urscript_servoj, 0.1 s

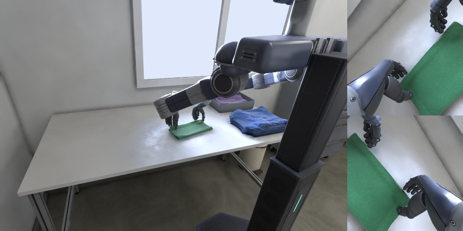R joints 18 63 -97 50 62 -47 24, 597 -92 844, -23 -8 -97, 92 31 -24, 51, tips 15 14 125, 21 79 125, 4 80 125, -13 80 122, -27 82 109. L joints 24 57 -87 57 48 -54 29, 585 119 846, -24 5 -97, -95 20 24, 50, tips 15 -14 125, 21 -80 126, 4 -79 125, -13 -80 121, -27 -82 109. Torso joints 693. Base. Camera -367 682 1491, 77 -45 -46, -48 -87 4
servoj([0.3095, 1.1010, -1.6863, 0.8732, 1.0898, -0.8168, 0.4154]) # right
rq_move(121) # right
set_thumb([0.015, 0.014, 0.125]) # right
set_index([0.021, 0.079, 0.125]) # right
set_middle([0.004, 0.080, 0.125]) # right
set_ring([-0.013, 0.080, 0.122]) # right
set_little([-0.027, 0.082, 0.109]) # right
servoj([0.4216, 0.9899, -1.5261, 0.9915, 0.8420, -0.9383, 0.5138]) # left
rq_move(122) # left
set_thumb([0.015, -0.014, 0.125]) # left
set_index([0.021, -0.080, 0.126]) # left
set_middle([0.004, -0.079, 0.125]) # left
set_ring([-0.013, -0.080, 0.121]) # left
set_little([-0.027, -0.082, 0.109]) # left
set_torso([0.693])
set_base([0.000, 0.000, 0.0000])

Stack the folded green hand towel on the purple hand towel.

servoj([0.3092, 1.0977, -1.6788, 0.8639, 1.0986, -0.8012, 0.3879]) # right
set_index([0.021, 0.080, 0.125]) # right
set_middle([0.004, 0.079, 0.125]) # right
set_little([-0.028, 0.081, 0.109]) # right
servoj([0.4170, 0.9889, -1.5224, 0.9846, 0.8450, -0.9222, 0.4986]) # left
set_index([0.020, -0.080, 0.126]) # left
set_middle([0.004, -0.080, 0.126]) # left
